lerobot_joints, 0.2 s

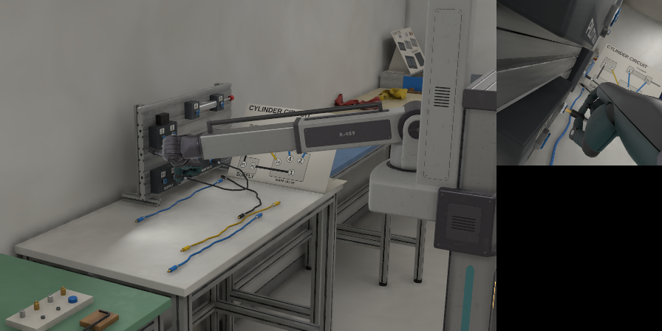R joints -17 81 276 -53 -87 116, 827 65 75, 24 -24 -94, 0 -97 25, 0, tips 18 37 103, 19 58 104, 7 32 69, -8 29 64, -17 31 56. Torso joints 697. Base. Camera -485 2124 809, 44 -86 -27, -89 -46 0
{"j1.pos": -17.1, "j2.pos": 81.2, "j3.pos": 276.5, "j4.pos": -53.2, "j5.pos": -87.3, "j6.pos": 116.1, "grip.pos": 0, "thumb_x.pos": 18.3, "thumb_y.pos": 37.1, "thumb_z.pos": 103.4, "index_x.pos": 18.8, "index_y.pos": 57.8, "index_z.pos": 104.2, "middle_x.pos": 6.8, "middle_y.pos": 32.3, "middle_z.pos": 69.4, "ring_x.pos": -7.6, "ring_y.pos": 29.0, "ring_z.pos": 63.7, "little_x.pos": -16.7, "little_y.pos": 31.3, "little_z.pos": 55.8, "t1.pos": 696.9, "forward.pos": 0.0, "left.pos": 0.0, "turn_left.pos": 0.0}

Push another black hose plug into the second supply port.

{"j1.pos": -17.1, "j2.pos": 81.2, "j3.pos": 276.9, "j4.pos": -53.2, "j5.pos": -87.3, "j6.pos": 116.0, "grip.pos": 0, "thumb_x.pos": 19.2, "thumb_y.pos": 44.4, "thumb_z.pos": 99.1, "index_x.pos": 21.1, "index_y.pos": 47.2, "index_z.pos": 97.5, "middle_x.pos": 6.8, "middle_y.pos": 32.9, "middle_z.pos": 70.0, "ring_x.pos": -8.0, "ring_y.pos": 29.2, "ring_z.pos": 61.9, "little_x.pos": -16.6, "little_y.pos": 31.0, "little_z.pos": 56.6, "t1.pos": 696.9, "forward.pos": 0.0, "left.pos": 0.0, "turn_left.pos": 0.0}
